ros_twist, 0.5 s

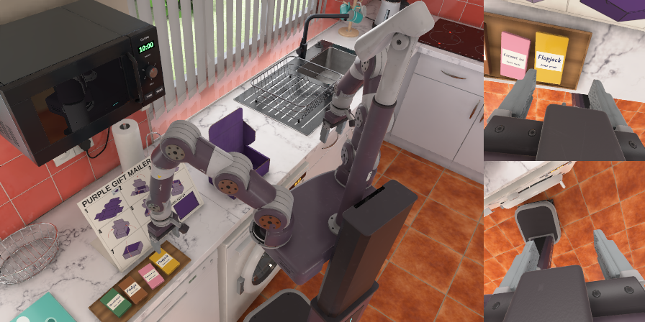R 275 -311 1182, 7 -2 -100, -1 -100 1, 80. L 333 414 1014, 0 -1 -100, 22 -98 1, 76. Base. Camera -424 696 2137, 57 -45 -69, -61 -79 2

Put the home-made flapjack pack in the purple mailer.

right_twist: {linear: {x: 0.000, y: 0.000, z: 0.000}, angular: {x: 0.00, y: 0.00, z: 0.00}}
right_gripper: {position: 0.080}
left_twist: {linear: {x: 0.000, y: 0.029, z: -0.013}, angular: {x: -0.01, y: 0.00, z: 0.00}}
left_gripper: {position: 0.076}
cmd_vel: {linear: {x: 0.000, y: 0.000}, angular: {z: 0.000}}
